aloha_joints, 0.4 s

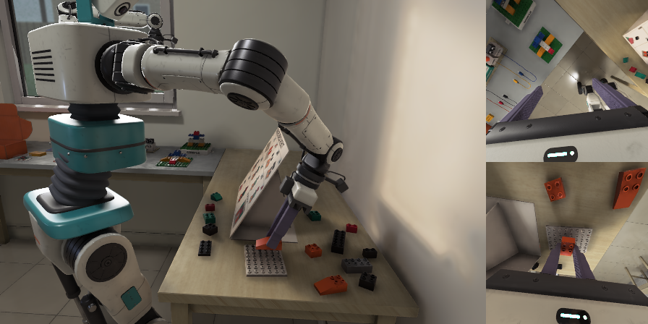R joints 78 89 -108 95 -73 75 -132, 264 -458 62, -27 31 -91, -76 -65 0, 30. L joints -26 133 36 94 127 -89 27, 436 339 396, 0 0 -100, 0 -100 0, 128. Torso joints 385. Base. Camera -270 -864 445, 69 67 -27, 70 -72 3
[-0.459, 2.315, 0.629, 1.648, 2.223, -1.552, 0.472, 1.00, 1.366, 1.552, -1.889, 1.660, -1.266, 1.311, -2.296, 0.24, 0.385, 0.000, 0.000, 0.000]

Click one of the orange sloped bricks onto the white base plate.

[-0.460, 2.312, 0.627, 1.654, 2.221, -1.548, 0.473, 1.00, 1.378, 1.426, -1.966, 1.634, -1.264, 1.256, -2.306, 0.00, 0.387, 0.000, 0.000, 0.000]
